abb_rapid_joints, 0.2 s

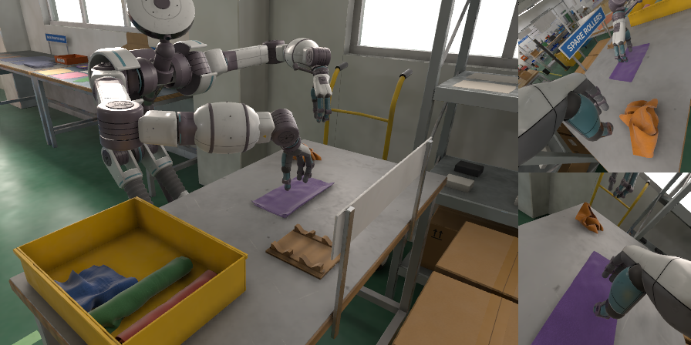R joints 118 33 -92 86 113 -58 -44, 771 8 906, -1 0 -100, 0 100 0, 64, tips 21 16 153, 30 100 154, 6 100 155. L joints 147 82 -111 116 100 -57 -8, 637 378 1023, -1 0 -100, -77 64 0, 30, tips 22 -33 153, 30 -83 154, 6 -83 154. Torso joints 382. Base. Camera 1386 -961 1465, -56 71 -42, 78 62 1
T_ROB_R: MoveAbsJ [117.9,32.8,-91.9,86.3,112.7,-57.8,-44.1], vmax, fine, tool0;
T_ROB_R: g_MoveTo 63.6;
T_ROB_R: Set_thumb [20.9,16.1,153.4];
T_ROB_R: Set_index [30.0,99.8,154.5];
T_ROB_R: Set_middle [5.7,100.4,154.6];
T_ROB_L: MoveAbsJ [147.4,82.3,-110.5,116.1,100.4,-56.9,-7.6], vmax, fine, tool0;
T_ROB_L: g_MoveTo 30.1;
T_ROB_L: Set_thumb [21.7,-32.9,153.0];
T_ROB_L: Set_index [29.7,-83.4,154.1];
T_ROB_L: Set_middle [5.8,-83.5,154.3];
Set_torso [382.0];
Set_base [0.0,0.0,0.0];

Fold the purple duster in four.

T_ROB_R: MoveAbsJ [116.1,32.6,-91.8,85.8,111.6,-56.9,-44.8], vmax, fine, tool0;
T_ROB_R: Set_thumb [21.0,16.4,153.3];
T_ROB_R: Set_index [30.0,99.7,154.5];
T_ROB_R: Set_middle [5.7,100.6,154.6];
T_ROB_L: g_MoveTo 30.0;
T_ROB_L: Set_thumb [21.6,-32.5,153.0];
T_ROB_L: Set_middle [5.9,-84.2,154.5];
Set_base [0.1,0.0,0.0];
